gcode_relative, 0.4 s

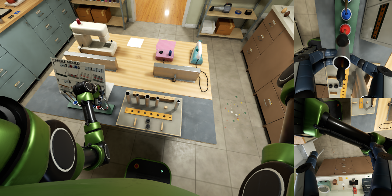R 234 -342 1587, 0 0 -100, 100 0 0, 126, tips 0 -75 146, 12 74 147, -12 74 147. L 478 414 992, -6 0 -100, 100 -5 -6, 25, tips 0 21 129, 12 -21 131, -12 -21 131. Base. Head 10 59. Camera 101 12 1769, 51 9 -86, 18 -98 0

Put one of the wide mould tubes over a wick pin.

T2 G91 G1 X0.0 Y-0.4 Z-1.4 A0.0 B0.0 C0.0 S24.4
T2 M100 (thumb) 0.0 9.8 3.7
T2 M100 (index) 0.0 -9.5 3.6
T2 M100 (middle) 0.0 -9.4 3.6
